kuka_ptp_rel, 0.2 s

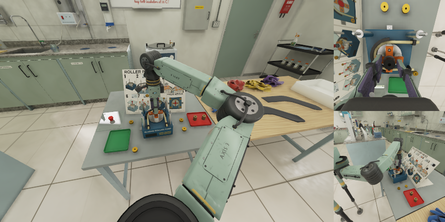R joints 56 105 -75 98 -73 102 -45, 716 -36 931, 0 0 -100, -100 -1 0, 37. Torso joints 572. Base. Camera 239 -15 1311, 75 -13 -65, -18 -98 0

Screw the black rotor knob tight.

PTP_REL {A1 0.26, A2 0.43, A3 -0.27, A4 0.21, A5 0.28, A6 -0.45, A7 -25.76}
